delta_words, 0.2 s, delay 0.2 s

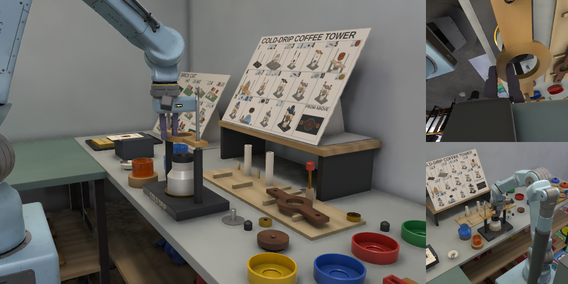R -110 174 879, 0 100 0, 93 0 37, 14. Camera 1146, 0 21 98, 100 0 0

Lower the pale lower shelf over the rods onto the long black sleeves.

R down 11 tipaway 0 close 6
